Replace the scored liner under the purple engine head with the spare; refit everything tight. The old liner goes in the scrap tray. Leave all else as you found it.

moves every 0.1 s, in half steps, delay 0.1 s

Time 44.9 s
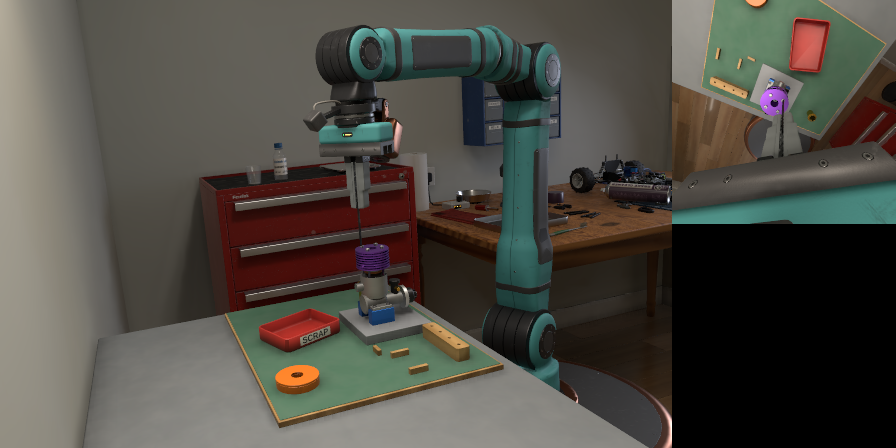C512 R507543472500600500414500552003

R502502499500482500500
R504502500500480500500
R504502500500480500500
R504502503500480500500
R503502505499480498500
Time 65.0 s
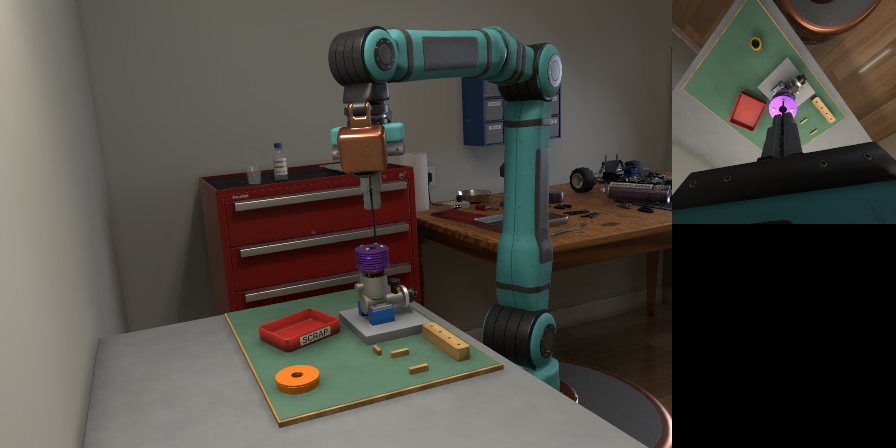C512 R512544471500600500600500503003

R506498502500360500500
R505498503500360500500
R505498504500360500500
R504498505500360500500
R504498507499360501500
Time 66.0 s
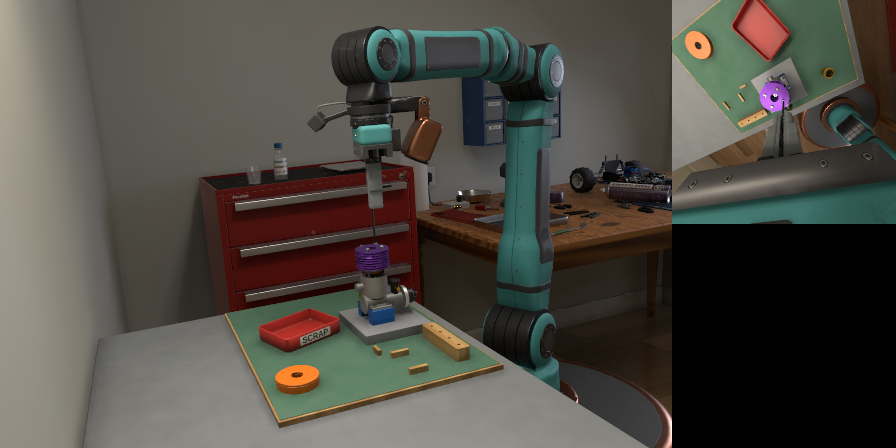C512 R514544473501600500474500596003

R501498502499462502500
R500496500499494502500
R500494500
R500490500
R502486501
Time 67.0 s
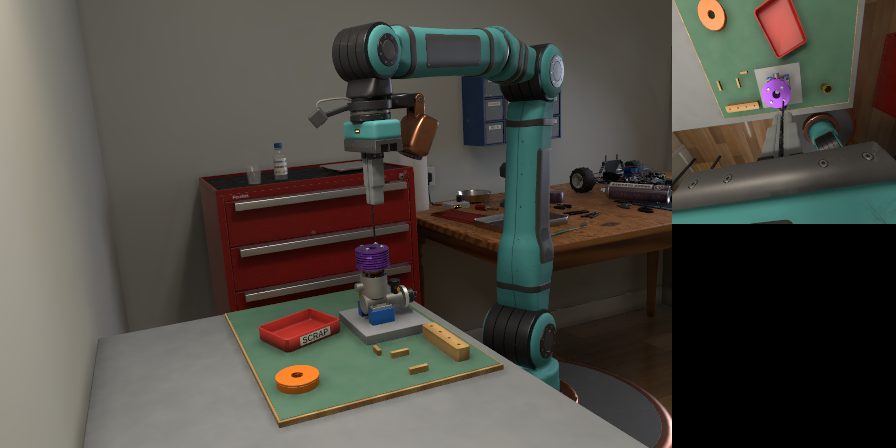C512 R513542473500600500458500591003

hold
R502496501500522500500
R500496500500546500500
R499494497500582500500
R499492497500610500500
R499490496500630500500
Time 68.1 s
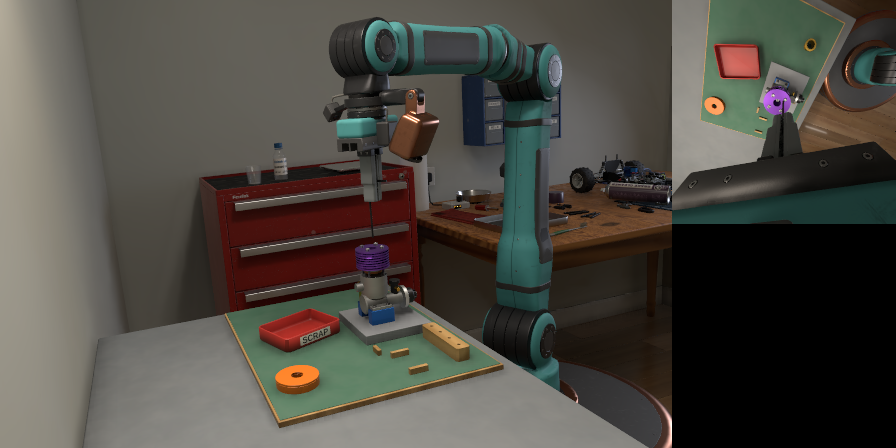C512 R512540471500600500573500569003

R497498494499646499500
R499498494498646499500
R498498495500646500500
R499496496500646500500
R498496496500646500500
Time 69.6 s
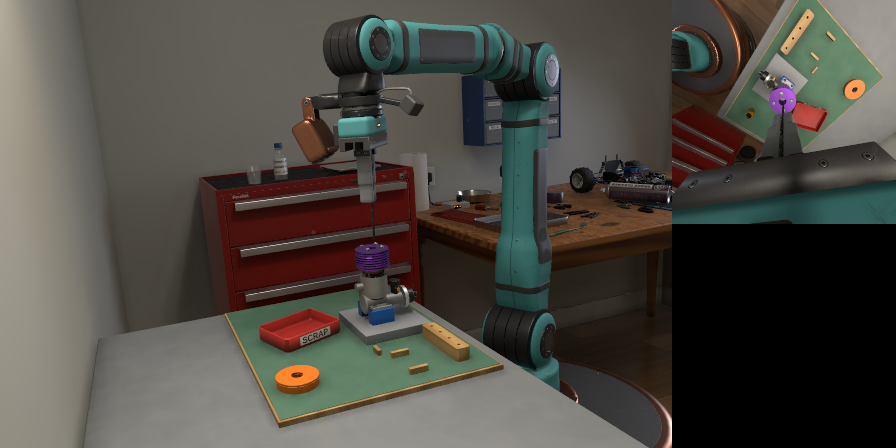C512 R510540468500600500451500413003

R497496495500646500500
R498496494500646500500
R498496496500646500500
R498496495500644500500
R499498496500640500500
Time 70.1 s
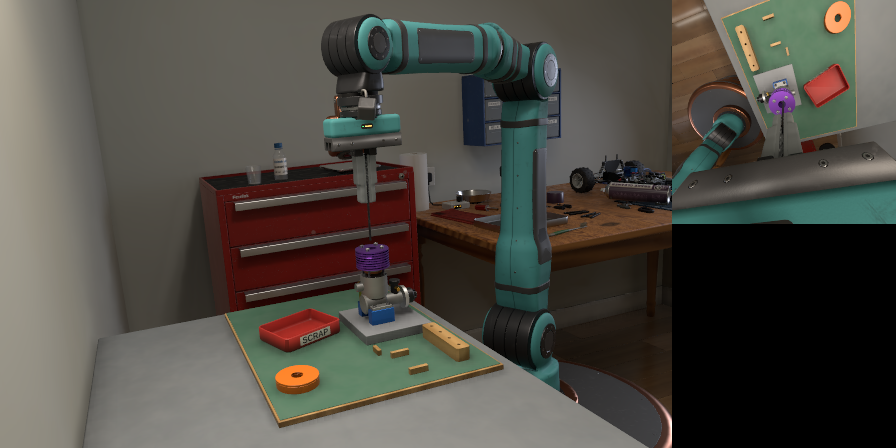C512 R510540466500600500401500489003

R498498496500620500500
R498498498500596500500
R500498500500560498500
R500498500499534498500
hold
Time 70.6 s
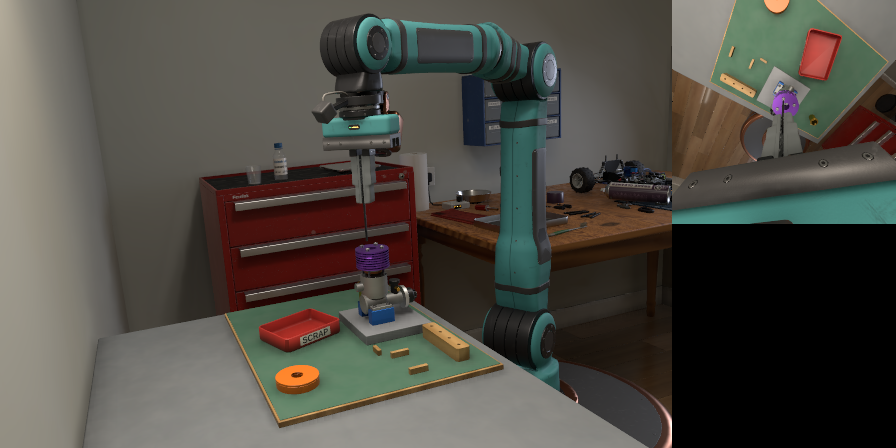C512 R509540466500600500412500547003

hold
hold
hold
R502506503
R502514503
R502518503
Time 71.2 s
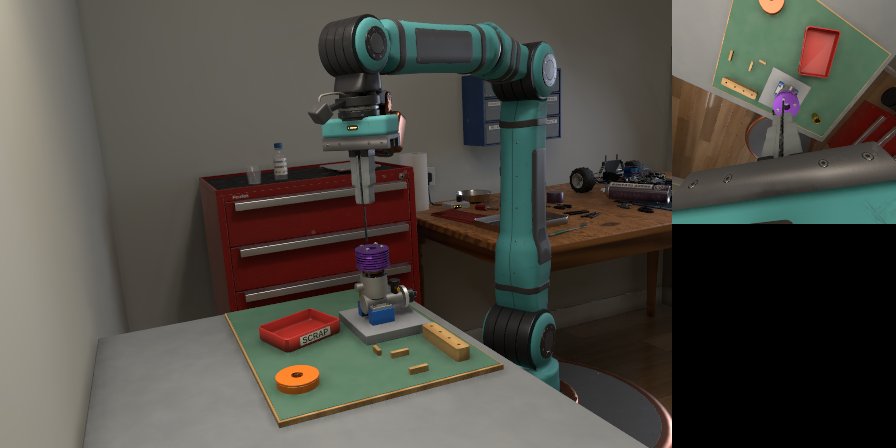C512 R509541466501600500413501549003

R501518502
R500512500501494502500
R500506500501488502500
R500500500501484502500
R502500499500482500500
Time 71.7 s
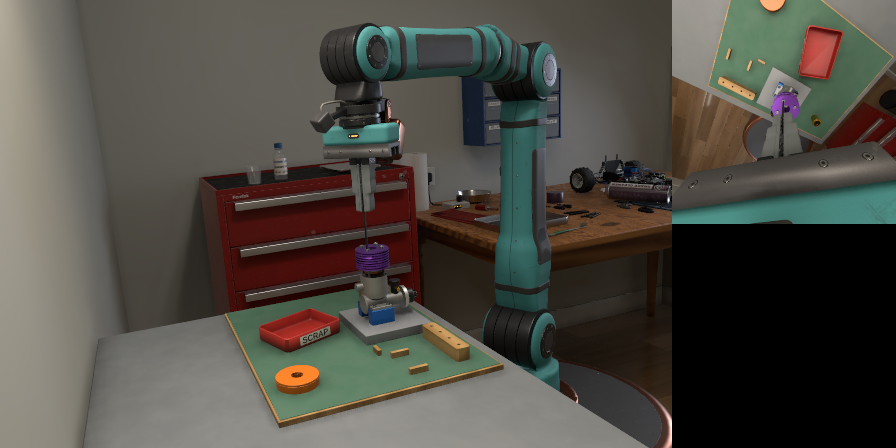C512 R509543466500600501411500545003

R503500501498480501500
R505500502498480501500
R504500505498480501500
R504500505500480500500
R500500506500480500500
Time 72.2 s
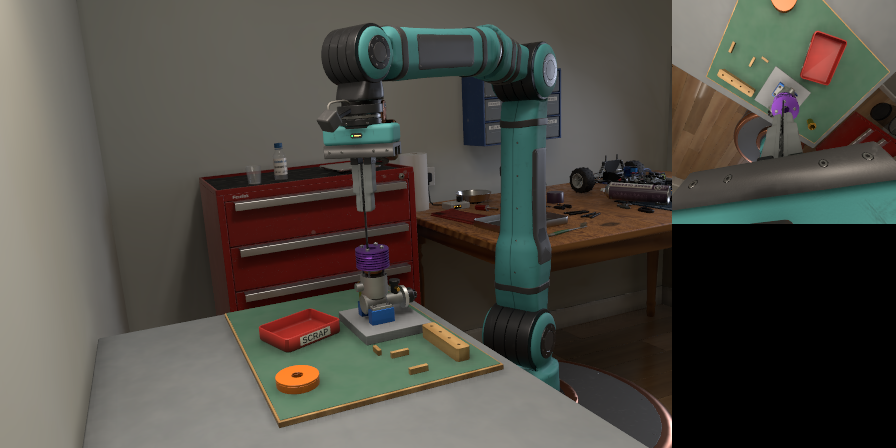C512 R509543466499600500406500533003

R498500507502480499500
R497500505502480499500
R497500503502480499500
R498500501500482500500
R500502500500480500500
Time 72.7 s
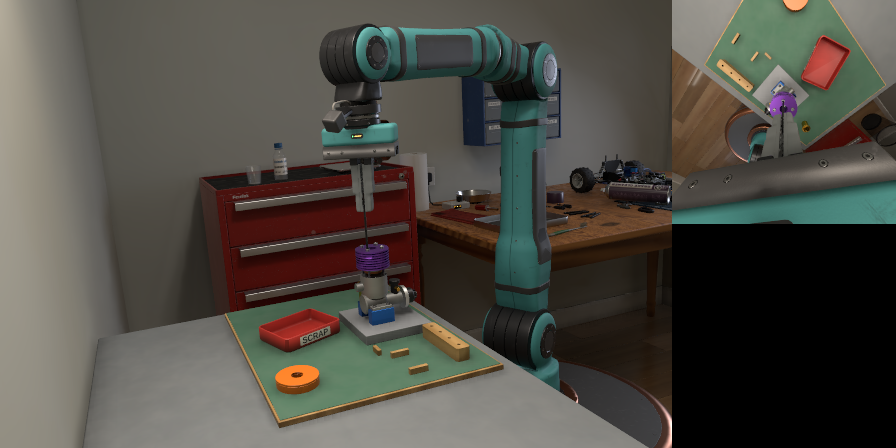C512 R509543466500600500402500521003

R502502500498462500500
R500502500498440500500
R500500500498422502500
R498498500500412500500
R498498500500406500500
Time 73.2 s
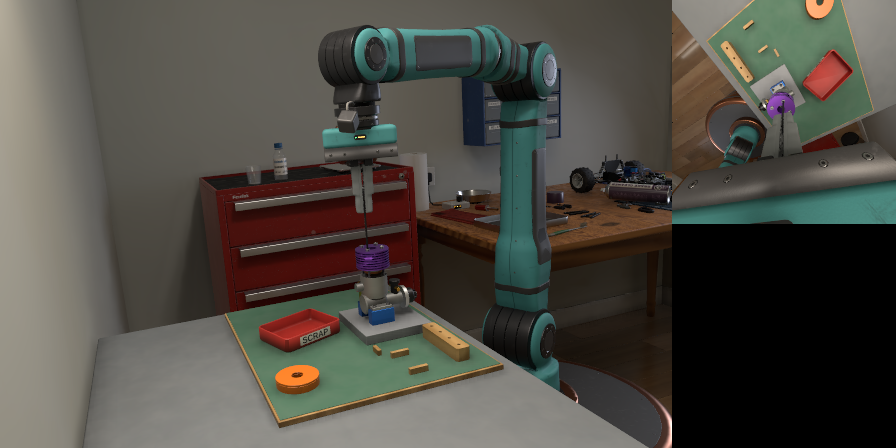C512 R508544466500600500401500486003

R498498500500404500500
R498498499499404502500
R500498500499406502500
R500498500499406502500
R498498499500410500500
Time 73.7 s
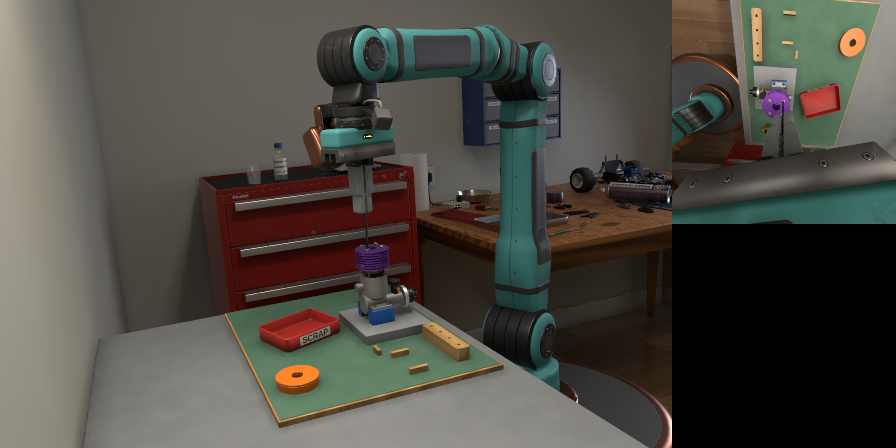C512 R508544466500600500428500431003

R500498500500434500500
R500498500500460500500
hold
hold
hold
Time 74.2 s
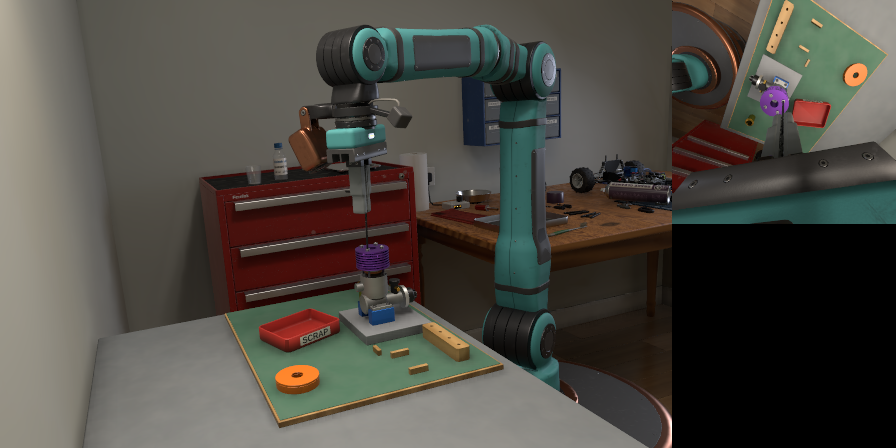C512 R508544465500600500451500413003

hold
R503498501498476501500
R502498499498450501500
R501498497498416501500
R501498497500392500500
R501498496500374500500
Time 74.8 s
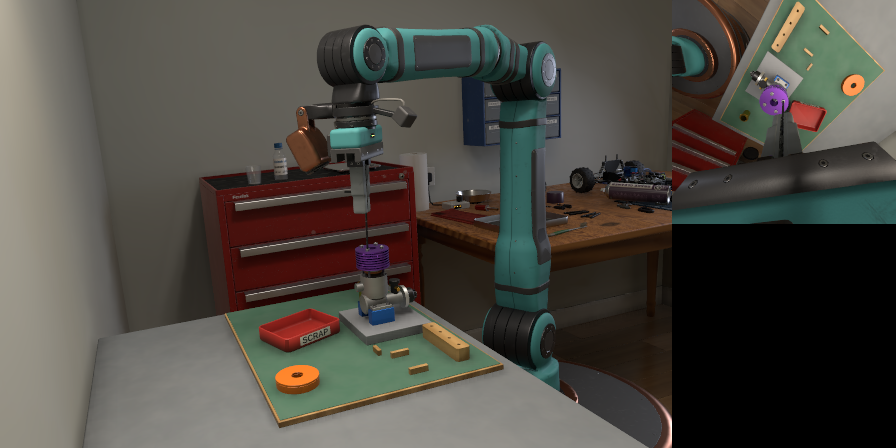C512 R508544465500600500475500403003

R501498496500366500500
R502498496498362500500
R505498497498360500500
R505498498498360499500
R505498499500360500500
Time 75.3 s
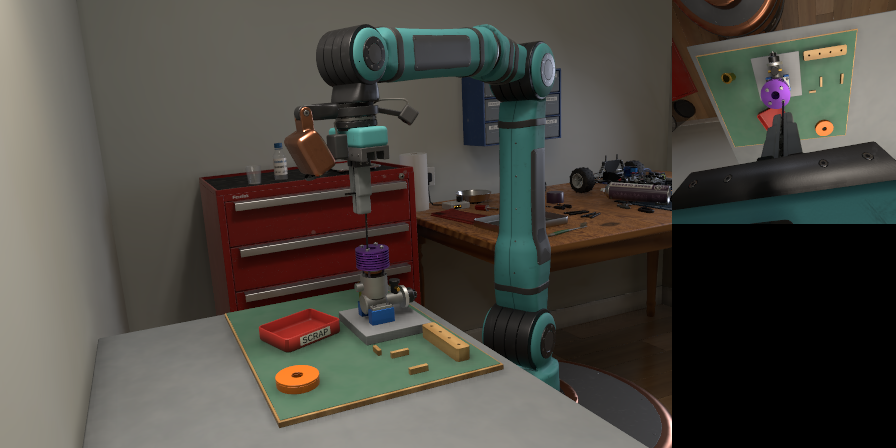C512 R508544464500600500558500419003

R506498500500360500500
R507498499500360500500
R507498501500360500500
R506498500498360501500
R506498501500360500500
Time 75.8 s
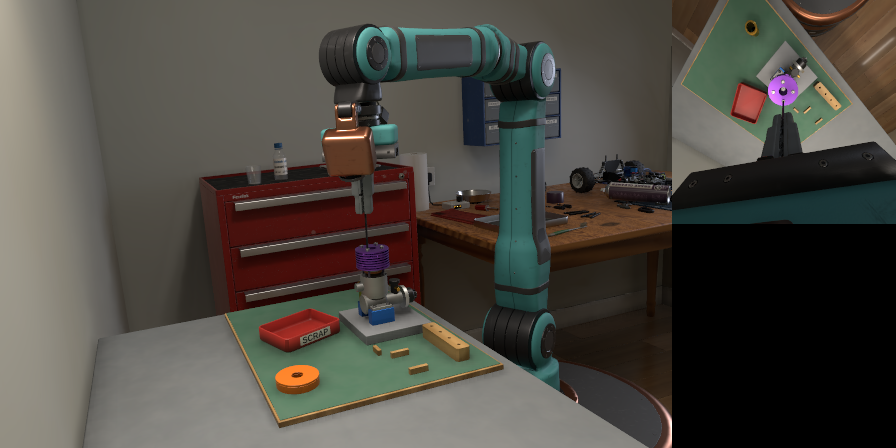C512 R509544463499600500600501496003

R506498502500360498500
R505498503500360500500
R505498504498360499500
R504498505498360499500
R503498506500360500500
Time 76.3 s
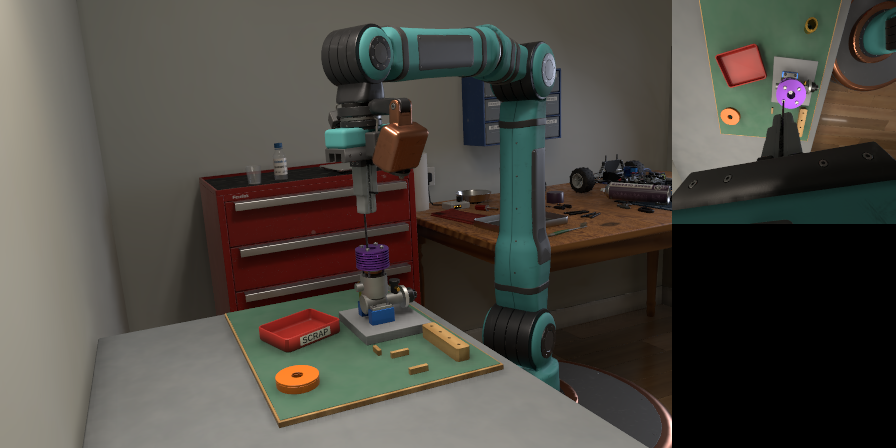C512 R510544464500600500565500576003

R502498506500360500500
R503498505500360500500
R501498506500360500500
R500498506500370502500
hold
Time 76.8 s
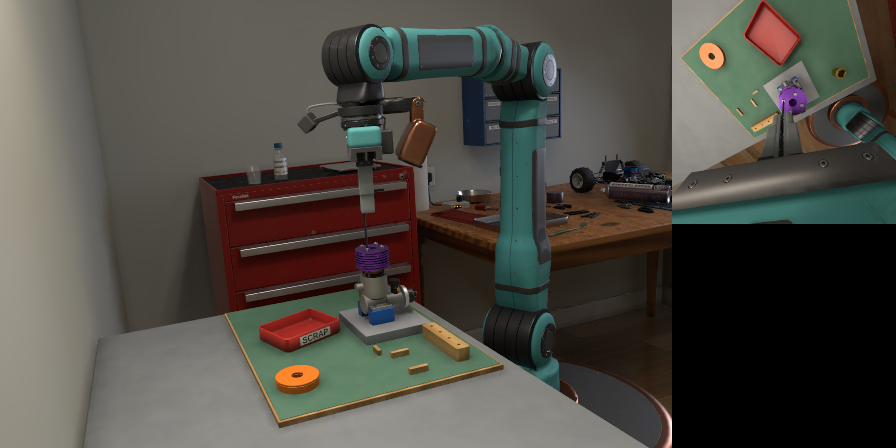C512 R510544465500600500480500598003

R501498502499462502500
R502496501500494500500
R502494501
R502490501
R502486501
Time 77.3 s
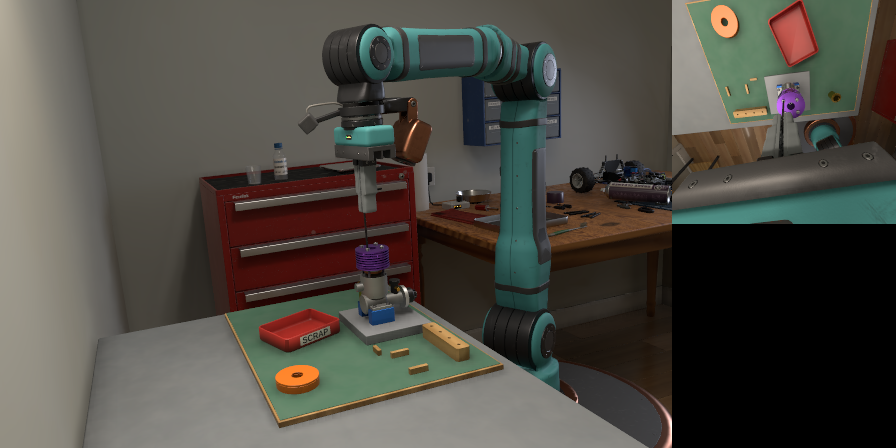C512 R510543465500600501456499590003

hold
hold
R501496503
hold
hold
R511492490500518500500
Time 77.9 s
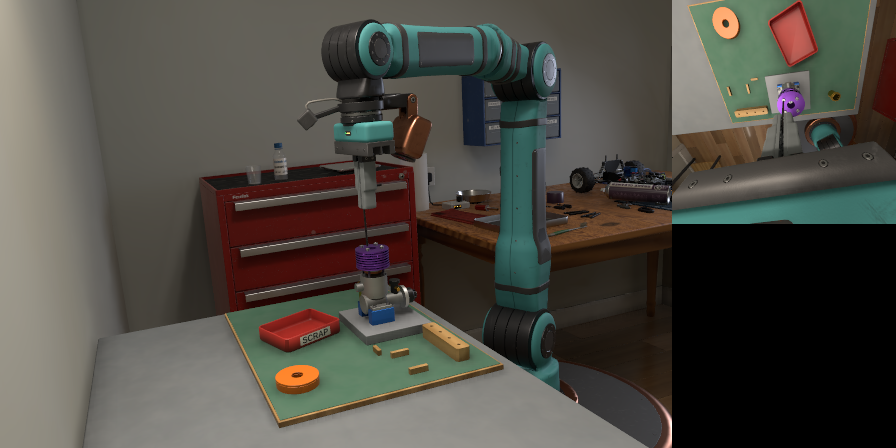C512 R510542465500600500457500590003

R526492475500540500500
R543508454500572500500
R560534436498598499500
R570560425498616499500
R578576419498626500500
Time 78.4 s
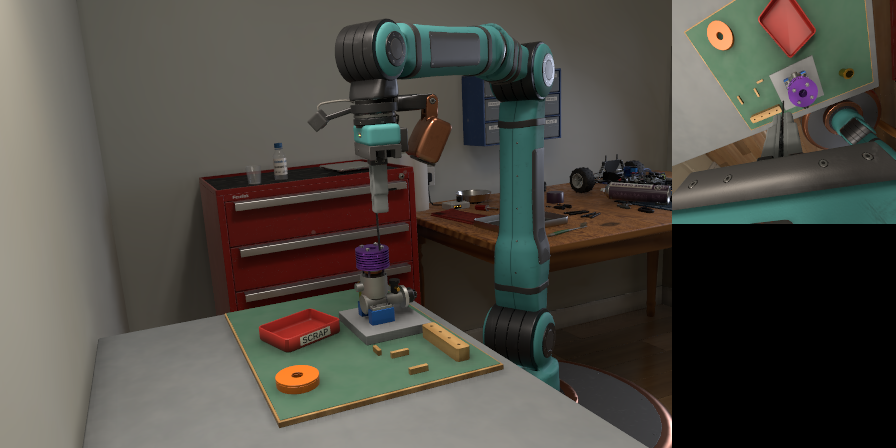C512 R517545457500600500499500600003

R581586417498630500500
R582588416498632500500
R579588416498632501500
R577586419497626499500
R566574432497608500500
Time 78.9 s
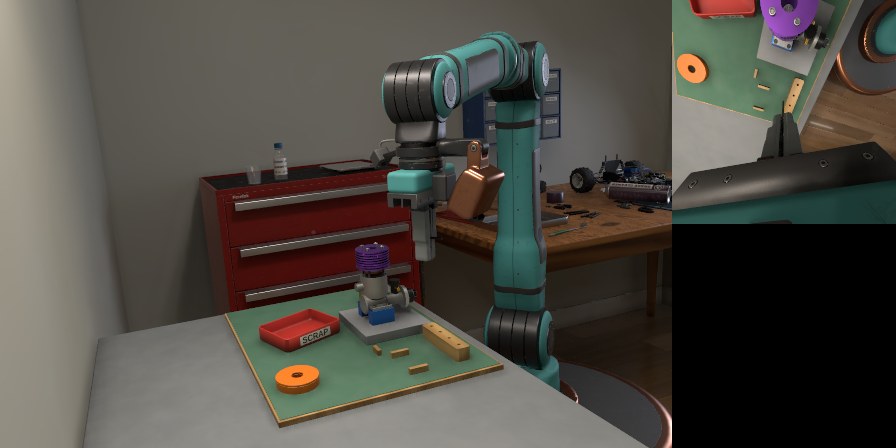C512 R530560442500600501569500573003

R552558448499584499500
R535534468498554499500
hold
hold
hold
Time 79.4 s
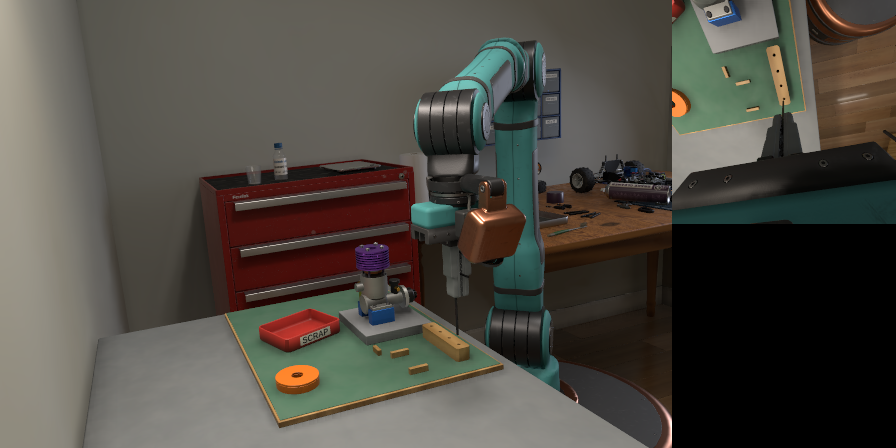C512 R538570434500600500594500535003

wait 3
R499502502
R499506502
R501512504
R501514504
R501514504
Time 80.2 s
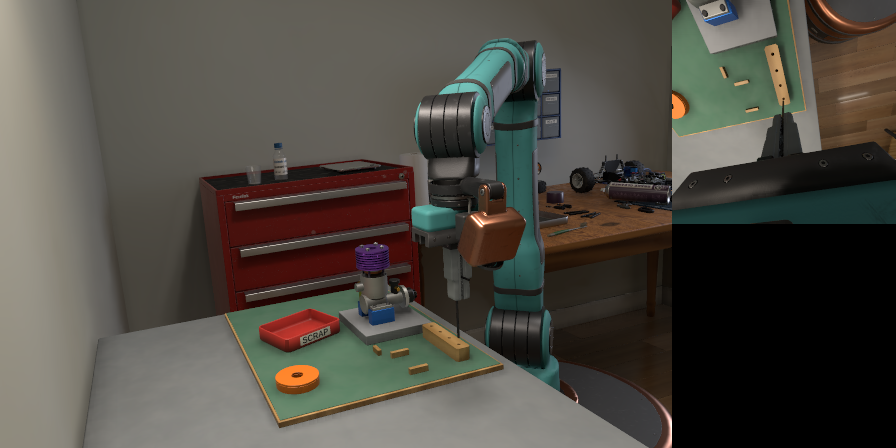C512 R538571434500600500594500534003

R501512503
R502512501
R502514501
R501514503
R501514503
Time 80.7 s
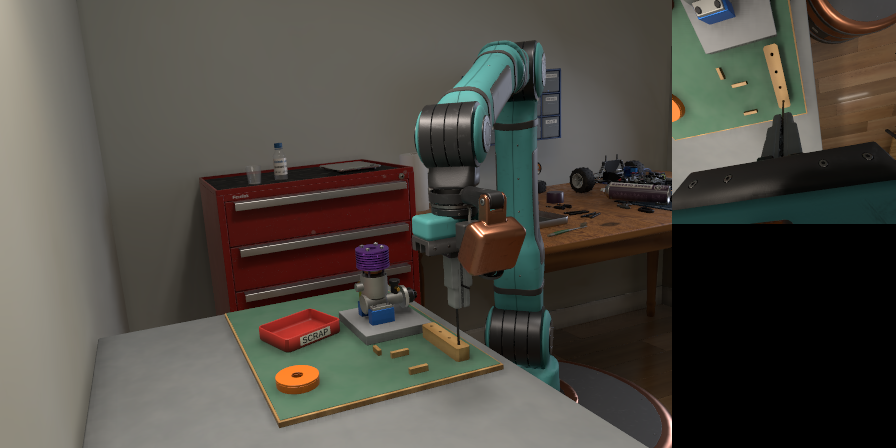C512 R538574434500600500594500534003

R501514503
R501514503
R501514503
R501512503
R501508503
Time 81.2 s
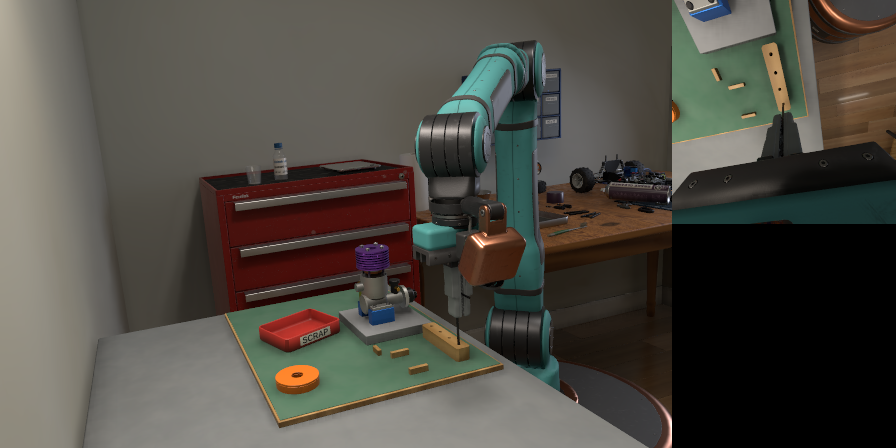C512 R538577434500600500594500534003

hold
hold
hold
hold
R501500503500500500522
hold
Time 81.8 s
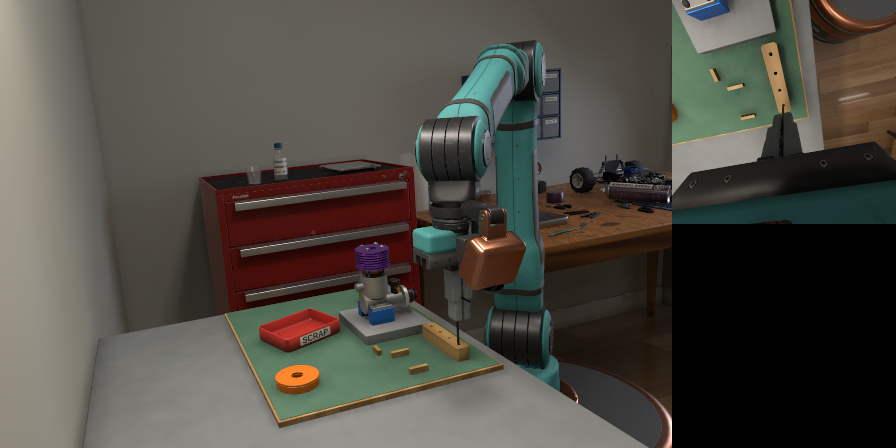C512 R538578434500600500594500534015

hold
hold
R501484503
R501462503
R501434503
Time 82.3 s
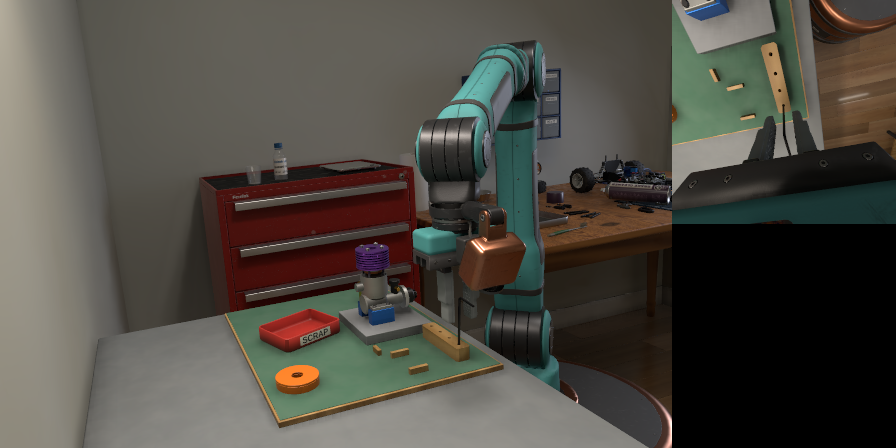C512 R538577434500600500594500534025

R502410501
R497402508500518500500
R490406516500550500500
R482426526500586500487
R477450535500616500500
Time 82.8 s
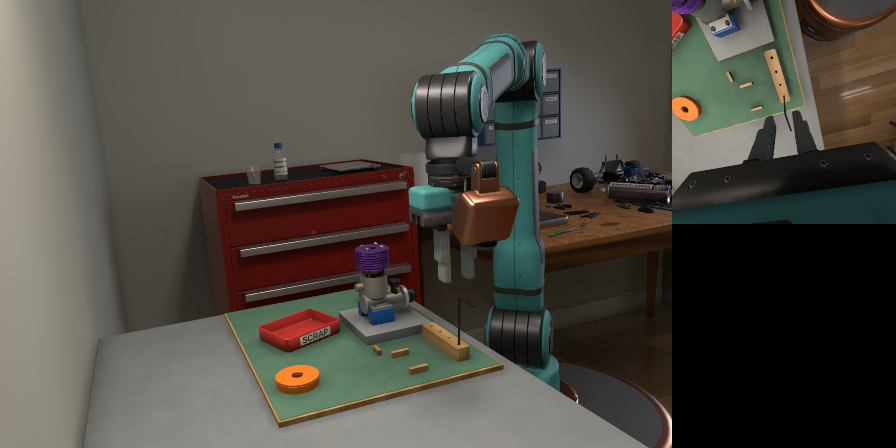C512 R537561435500600500599500516012

R475472540500636500500
R471484544500644502500
R471490545500650502500
R470492545501650502500
R470492547500652500500
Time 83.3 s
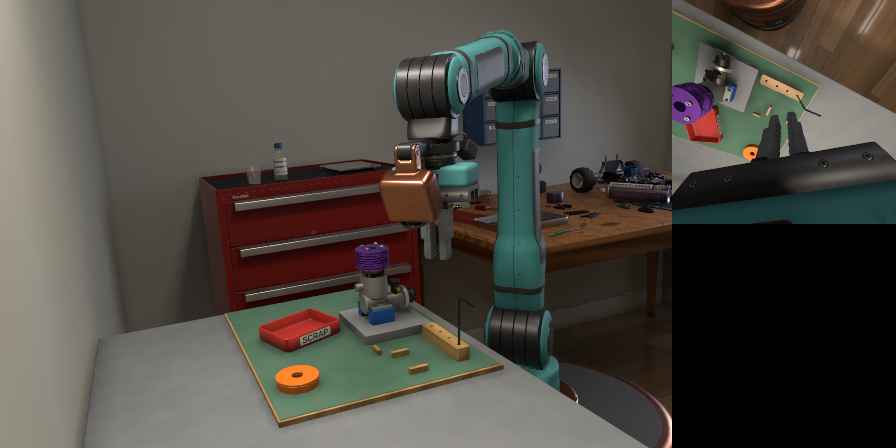C512 R532557443500600500573500432012

R471492546500650500500
R471492546500650500500
R470492546500650500500
R470494546500652500500
R470494545500652500500
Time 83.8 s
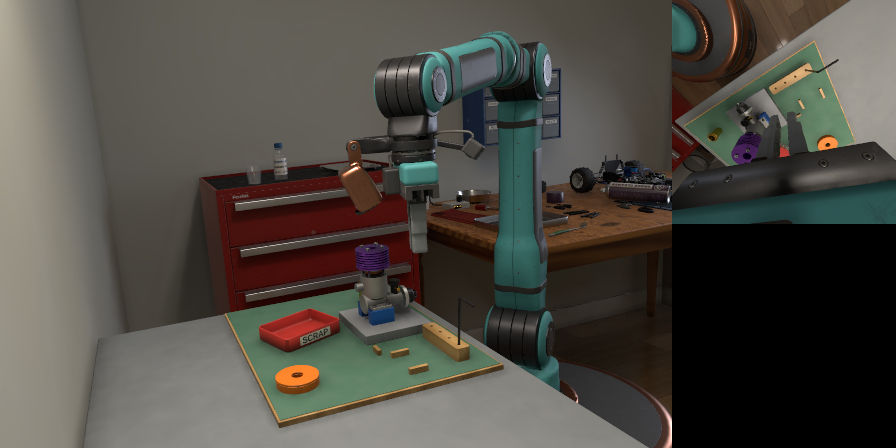C512 R526556451500600499485500401012

R471494545500652500500
R470492545500650500500
R472492546500650500500
R471492546500650500500
R473492544503650500500
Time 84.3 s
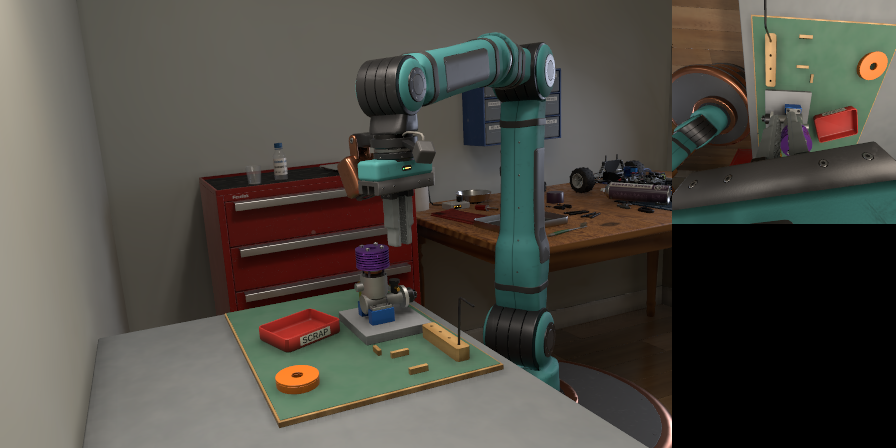C512 R521556458500600499414500449012

R471494544503650499500
R473494541502636500500
R476496535500614500500
R485496524500582500500
R492496515500550500500
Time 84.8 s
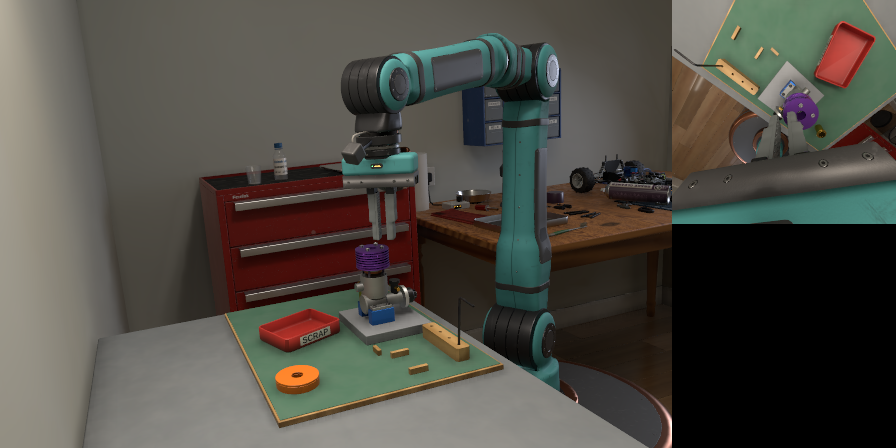C512 R515555466500600500408500539012

hold
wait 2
R501498502
hold
R501504502
R501512502
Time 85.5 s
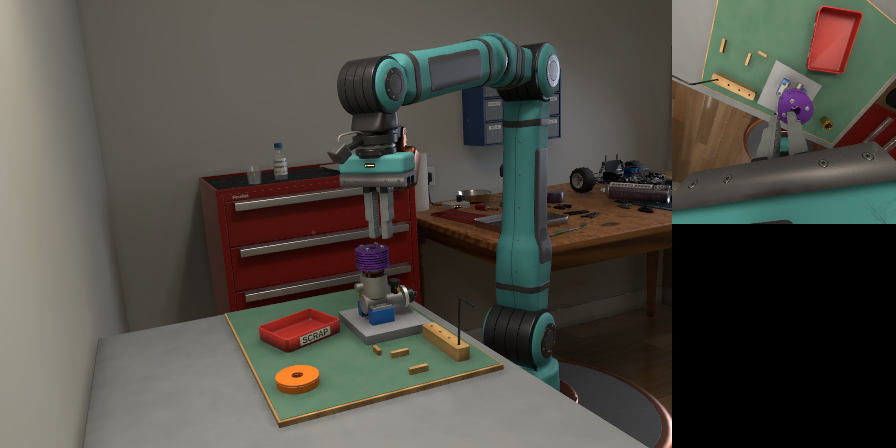C512 R515555467500600500413500549012

R501520502
R501524502
R501522502
hold
hold
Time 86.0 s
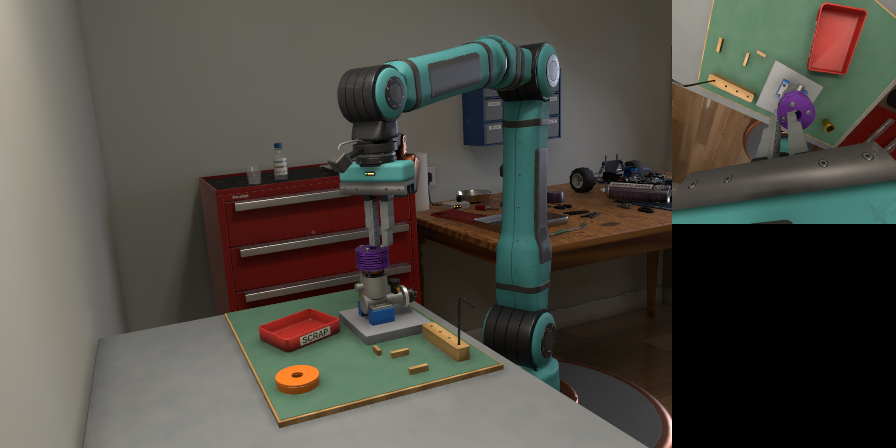C512 R514559467500600500413500549012

hold
R501498502500500500489
hold
hold
hold
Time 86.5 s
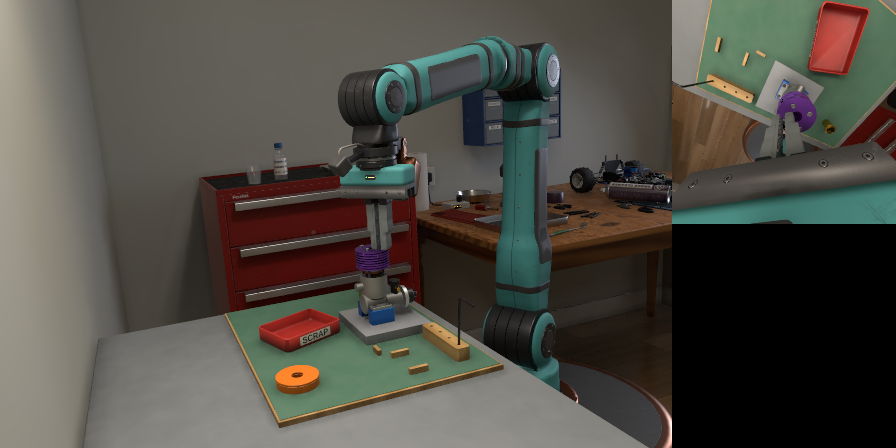C512 R514559467500600500413500549006

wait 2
R501498502498454501500
R501498502498406501500
R501498502500366500500
R501498502500348500500
R500498502500344502500
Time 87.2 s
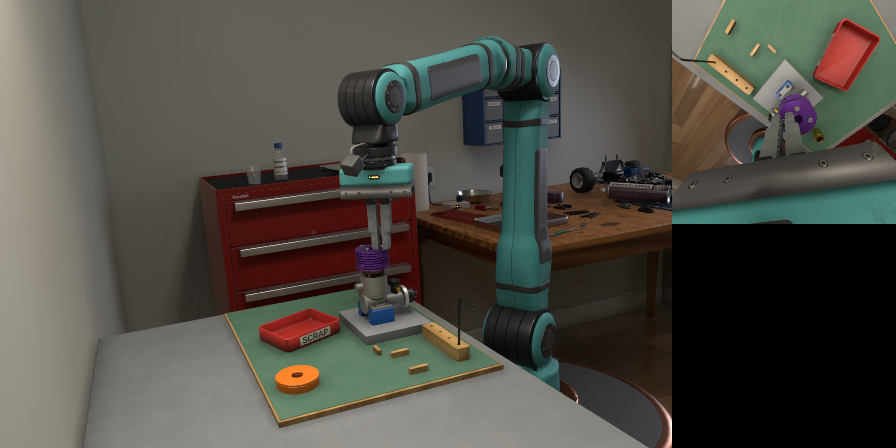C512 R514559467500600500400500506006

R500498502500340502500
R500498502500340502500
R499498502499340502500
R499498502499340502500
R500498500498340501500
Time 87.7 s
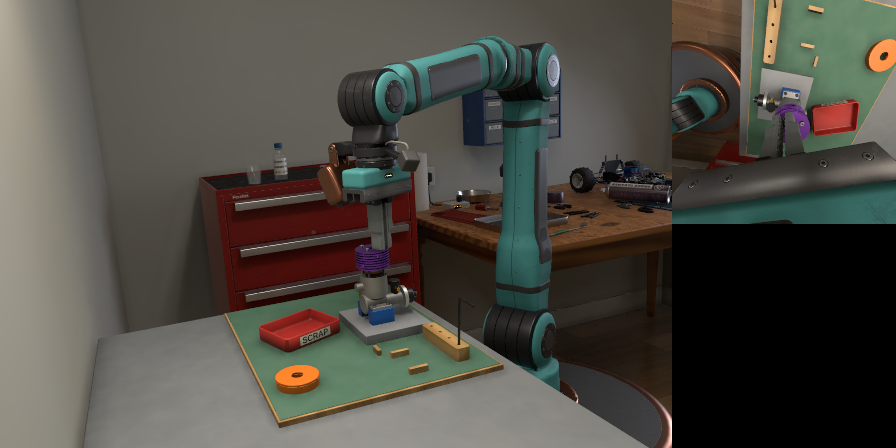C512 R515559467500600500443500418006

R500498500498338501500
R500498500499338502500
R500498500498340502500
R500498500498340502500
R500498500499340502500
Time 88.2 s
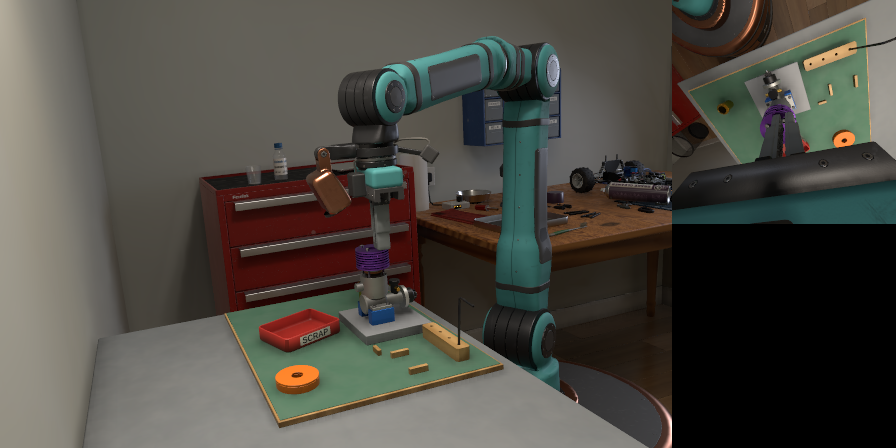C512 R515559467500600500542500409006

R500498500500340500500
R500498500500338500500
R500498500500338500500
R500498500498338501500
R500498500498340500500
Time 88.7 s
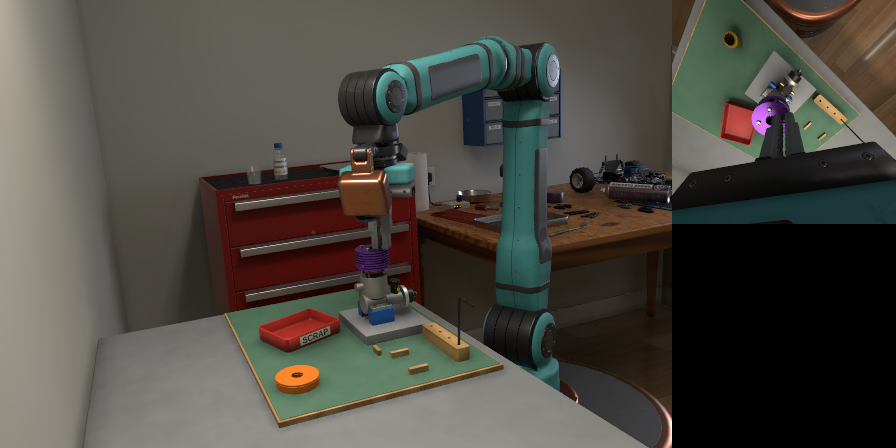C512 R515559467500600501600500491006

R500498500498340500500
R500498498500340500500
R501498498500340500500
R501498498500340500500
R501498499500340500500
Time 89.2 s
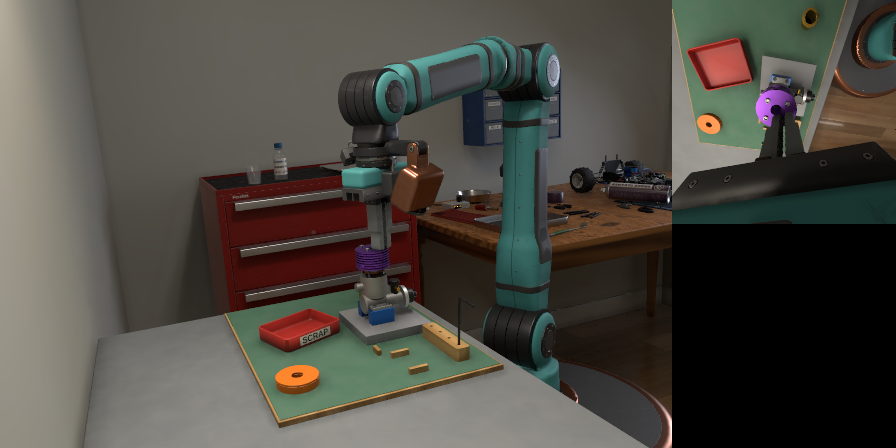C512 R514559467500600500558500581006

R502498499500340500500
R502498499500338500500
R502498500500346500500
R502498500500384500500
R502498501500438500510
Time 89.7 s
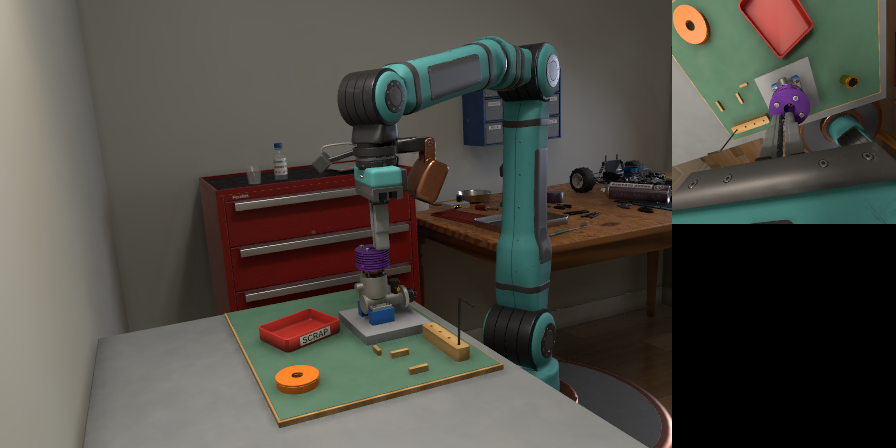C512 R514559467500600500461500592006

R502498501500516500506
R502498501500582500500
R502498501500628500500
R502498501500648500500
R502498501500656500500
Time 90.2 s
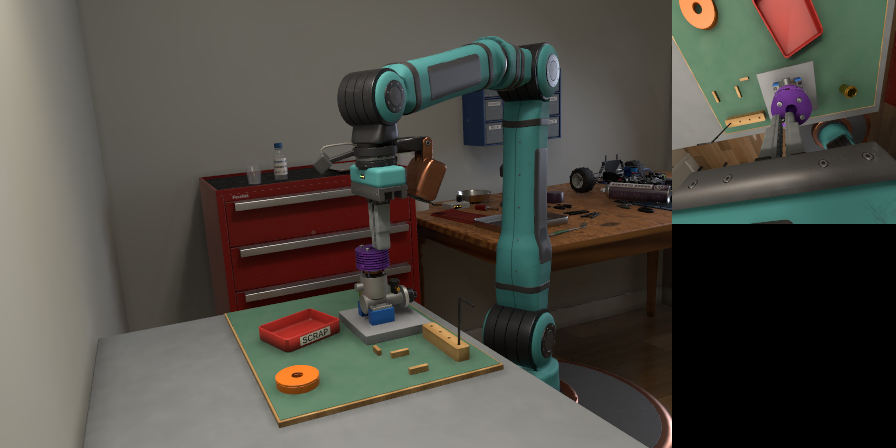C512 R514559467500600500483500599012

R502498502500658500500
R500498502500660500500
R501498502498660501500
R501498502498662501500
R501498501499662501500
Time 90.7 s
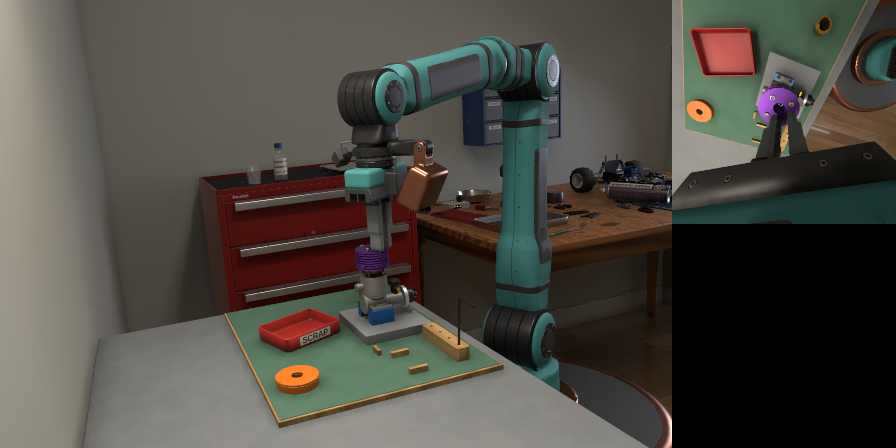C512 R514559467500600500576500566012

R502498501500662500500
R502498501500660500500
R502498502500660500500
R502498502500660500500
R502498502498660500500
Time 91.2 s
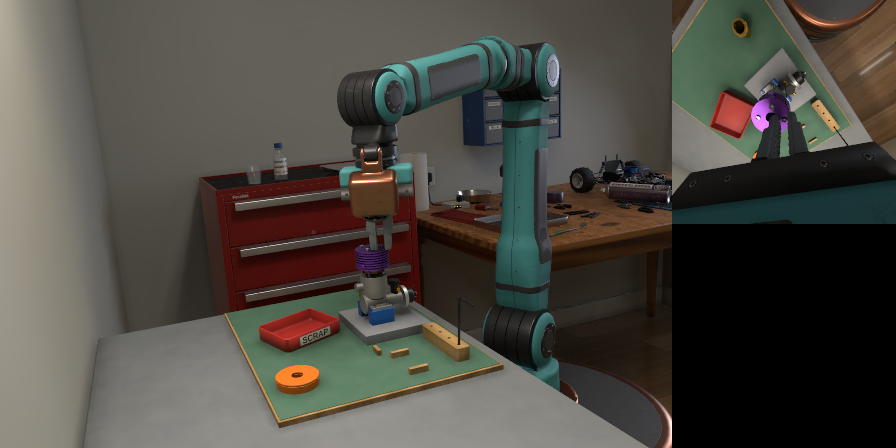C512 R514559467500600500595500468012

R503498501498660501500
R501498502498660501500
R502498501500660500500
R501498503500660500500
R501498503500662500500
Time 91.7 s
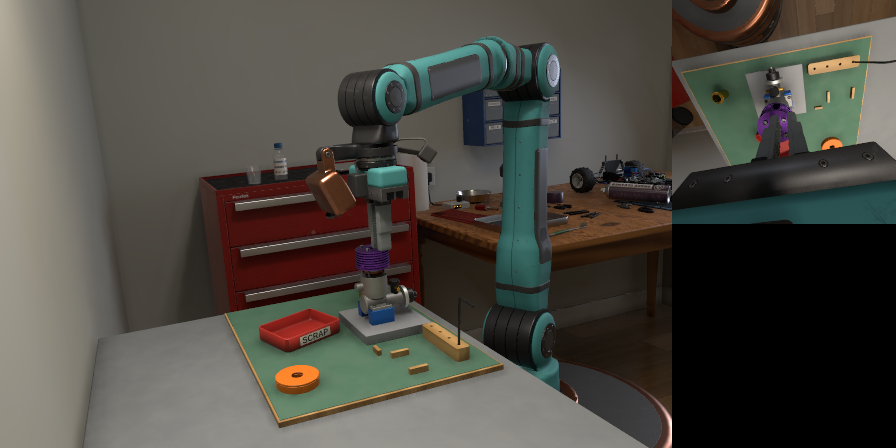C512 R514559467500600500520500402012

R502498502500662500500
R502498502500662500500
R503498501500660500500
R501498502500660500500
R501498501500660500500
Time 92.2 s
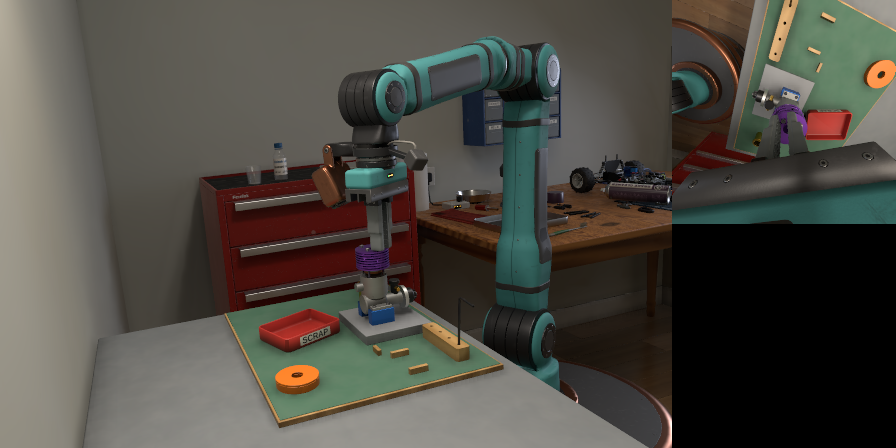C512 R514559467500600500425500433012

R502498501500660500500
R502498501500660500500
R502498500498652500500
R502498502498614498500
R500498502500570498500
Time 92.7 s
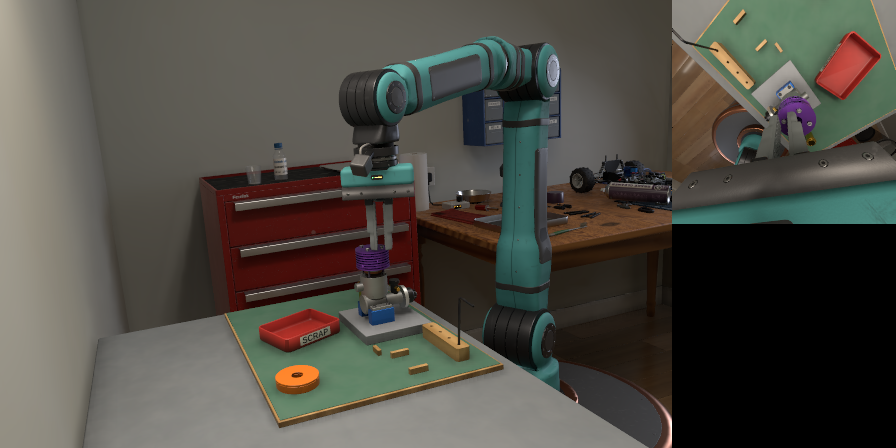C512 R514559467499600500404499529012

hold
hold
hold
hold
hold
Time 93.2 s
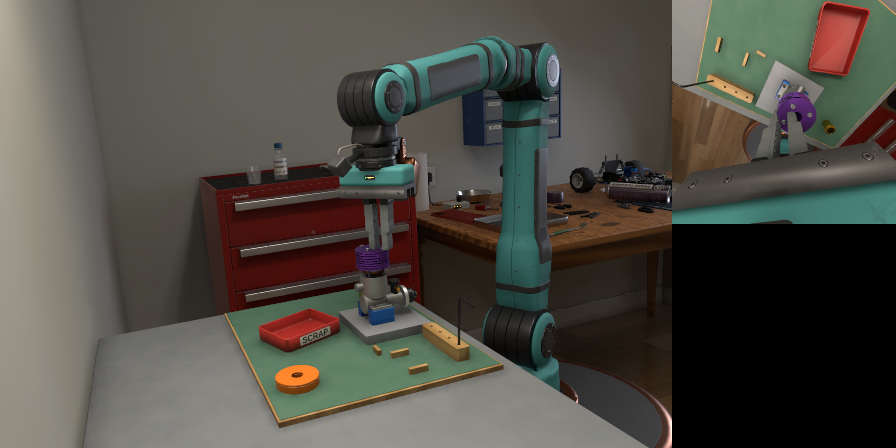C512 R514559467500600500413500548012

R501498502500454500489
R501498502500408500500
R501498502500366500500
R501498502498348501500
R500498502498342502500
R500498502500340502500
